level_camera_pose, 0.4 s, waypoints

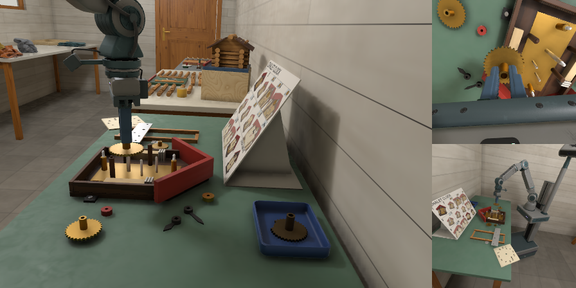R -173 219 623, 0 100 1, -35 -1 94, 14. Base. Camera 1186, 2 35 94, 100 -5 0
R457555406500600501465499594014 B500500500

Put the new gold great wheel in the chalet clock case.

R451552431500600500447500585000
